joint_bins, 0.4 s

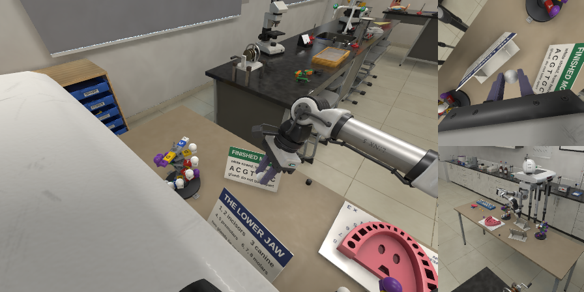R joints 37 102 -85 117 -58 81 -66, 570 209 217, -29 20 -94, 58 82 -1, 28. Torso joints 684. Base. Head 44 43. Camera 230 57 661, 53 51 -68, 69 -72 0

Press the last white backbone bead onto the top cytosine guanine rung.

73 137 123 97 132 121 152 61 128 128 128 128 128 128
